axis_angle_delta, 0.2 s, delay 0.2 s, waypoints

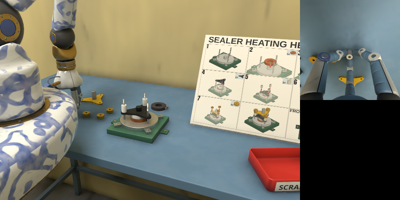R 366 102 21, -1 0 -100, 50 87 -1, 18, tips 0 -17 146, 15 8 146, -15 9 146. Base. Camera -280 -458 404, 85 35 -39, 38 -92 0

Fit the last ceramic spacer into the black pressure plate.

position: 0.0 0.0 0.0; rotation: 0.10 -0.81 -0.58 0.7; gripper: 0.0; thumb: 0.0 0.6 0.0; index: -0.5 -0.3 0.0; middle: 0.5 -0.3 0.0
base: 0.0 0.0 0.0
